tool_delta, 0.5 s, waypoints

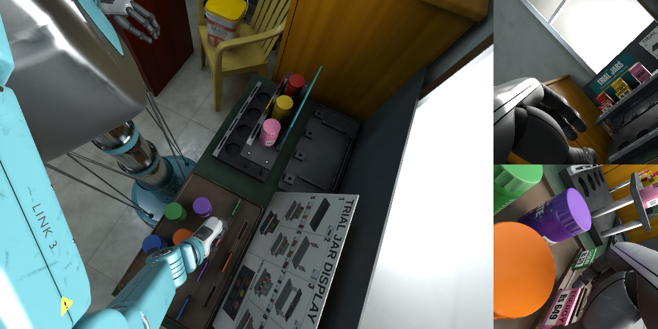R -29 684 31, 30 94 -16, 46 0 89, 33, tips 15 13 124, 15 79 125, 6 44 70. L -250 499 592, 65 75 -15, -73 67 17, 22, tips 15 -28 125, 21 -65 125, 4 -65 126. Base. Camera 1578, 7 93 36, 100 -7 0

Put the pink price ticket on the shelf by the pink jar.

R495500486502500500485t500505500i500496500m500500497 L500500500500499499499t500500500i500501500 B500500500
